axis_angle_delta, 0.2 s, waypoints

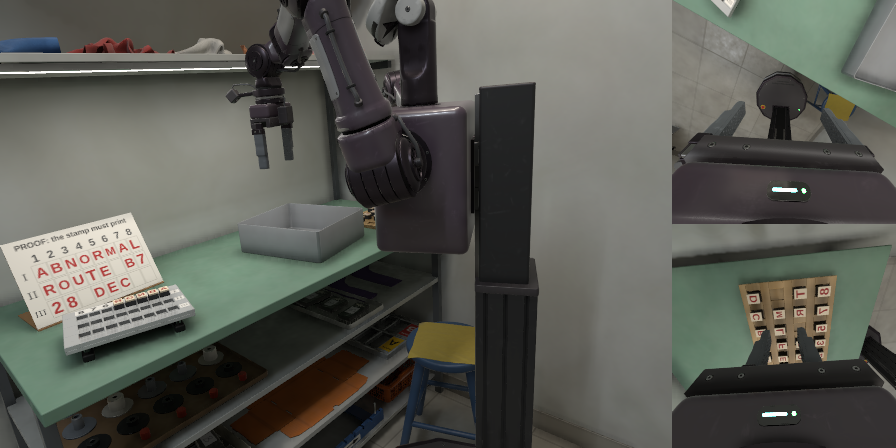R 320 -779 144, -2 0 -100, -92 39 2, 38. L 375 7 344, 0 0 -100, 0 -100 0, 110. Base. Camera -109 905 469, 35 -89 -27, -93 -34 -8

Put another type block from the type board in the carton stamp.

right position: 0.4 0.0 -1.8; rotation: -0.10 0.10 0.99 0.2
left position: 0.0 0.1 0.0; rotation: -0.90 0.43 0.07 0.1
base: 0.0 0.0 0.0
